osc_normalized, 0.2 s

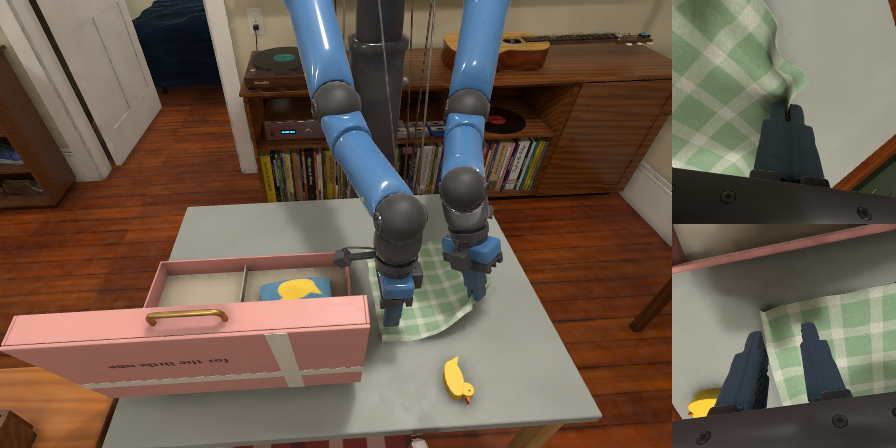R 661 -80 61, 4 0 -100, -100 1 -4, 30. L 624 98 53, 28 23 -93, 72 59 36, 2. Base. Camera 1067 -193 662, -74 3 -68, 6 100 -2

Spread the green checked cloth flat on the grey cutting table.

[0.000, 0.000, 0.000, 0.000, 0.000, 0.000, 0.37, -0.016, -0.009, 0.010, 0.066, -0.076, 0.006, 1.00, 0.000, 0.000, 0.000]
